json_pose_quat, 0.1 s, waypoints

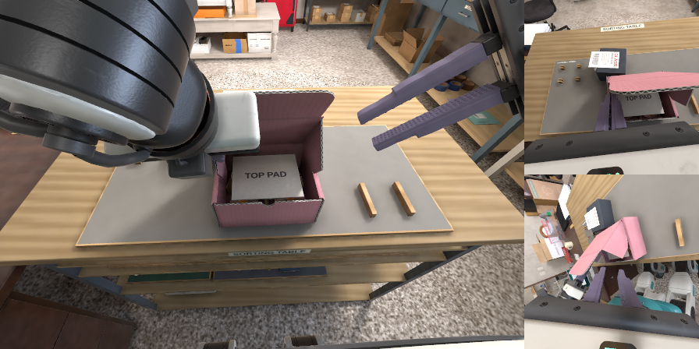R 359 -159 241, 9 74 -67, -45 -57 -69, 30. L 396 56 169, 58 0 -81, 4 -100 3, 2. Base. Head -3 50. Camera 147 -4 414, 64 -4 -77, -6 -100 0
{"right": {"position": [0.359, -0.159, 0.241], "rotation": [0.402, -0.884, 0.230, 0.056], "gripper": 0.030}, "left": {"position": [0.396, 0.056, 0.169], "rotation": [0.007, 0.952, 0.024, 0.307], "gripper": 0.002}, "base": [0.000, 0.000, 0.000], "head": [-0.057, 0.877]}

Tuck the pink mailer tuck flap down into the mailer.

{"right": {"position": [0.363, -0.158, 0.245], "rotation": [0.447, -0.852, 0.252, 0.107]}, "left": {"position": [0.396, 0.054, 0.169], "rotation": [0.007, 0.951, 0.022, 0.308], "gripper": 0.000}, "head": [-0.055, 0.877]}
